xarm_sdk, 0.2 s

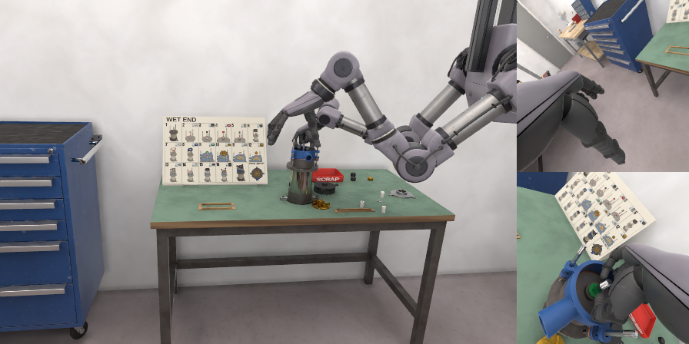R 611 -368 225, 0 0 -100, 79 -62 0, 15, tips 16 25 108, 23 66 110, 5 45 64, -12 42 58, -28 39 52. L 590 285 412, 0 0 -100, -100 0 0, 96, tips 15 12 123, 26 -105 124, 5 -106 125, -16 -106 122, -40 -102 103. Base. Camera 493 1326 653, 17 -94 -30, -98 -19 4
right.set_servo_cartesian([611.1, -368.4, 225.2, -179.8, -0.1, 52.0])
right.set_gripper_position(137)
right.move_thumb(16.0, 24.6, 107.7)
right.move_index(22.6, 65.6, 109.5)
right.move_middle(5.0, 44.6, 64.0)
right.move_ring(-11.7, 42.3, 57.6)
right.move_little(-27.6, 39.4, 51.8)
left.set_servo_cartesian([590.1, 284.9, 412.5, -180.0, 0.0, -90.0])
left.set_gripper_position(850)
left.move_thumb(15.0, 12.0, 123.1)
left.move_index(25.9, -105.5, 124.4)
left.move_middle(5.0, -106.2, 125.3)
left.move_ring(-16.1, -106.3, 121.7)
left.move_little(-39.7, -102.0, 103.2)
base.move(0.0, 0.0, 0.0)

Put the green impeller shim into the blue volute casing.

right.set_servo_cartesian([610.3, -368.1, 225.3, -179.9, -0.1, 52.0])
right.set_gripper_position(163)
right.move_thumb(16.0, 22.0, 107.8)
right.move_index(22.4, 66.3, 109.5)
right.move_middle(5.0, 44.6, 63.9)
right.move_ring(-11.5, 41.9, 57.6)
right.move_little(-27.2, 39.0, 52.2)
left.set_servo_cartesian([589.8, 285.1, 412.4, -180.0, 0.0, -90.0])
left.move_index(25.9, -105.4, 124.4)
base.move(0.1, 0.0, 0.0)
